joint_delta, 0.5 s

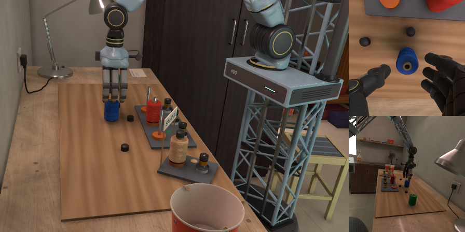R joints 8 33 -9 111 8 37 -96, 652 -165 122, 1 0 -100, 29 96 0, 63, tips 0 -44 176, 30 42 178, 0 42 178, -30 42 178. Torso joints 525. Camera 1171 1010 623, -52 -75 -41, -85 52 11

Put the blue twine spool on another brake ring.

R512541513504505455494501t500500500i500501500m500500500r500500500
